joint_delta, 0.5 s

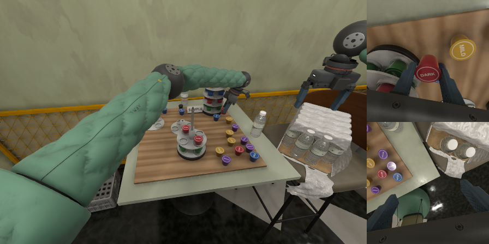R joints 101 67 -83 114 -80 104 -132, 669 -399 301, 0 0 -100, 0 -100 0, 110. L joints 97 -8 -118 43 103 -88 -47, 978 -140 80, 3 30 -95, -100 9 0, 41. Torso joints 542. Base. Camera 151 6 566, 80 12 -59, 14 -99 -1

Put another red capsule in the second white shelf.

L570577514706513501609496 B500500500
